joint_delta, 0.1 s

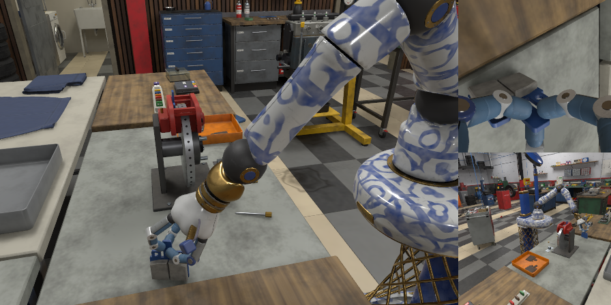R joints -31 49 -28 104 16 -1 51, 660 32 855, 58 -19 -79, 48 -71 52, 8, tips 0 -12 133, 10 5 133, -10 6 134. Torso joints 539. Base. Camera 654 540 1318, -21 -86 -46, -97 24 -1

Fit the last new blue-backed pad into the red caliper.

R500500500500500500500492t500507494i488494490m512493489
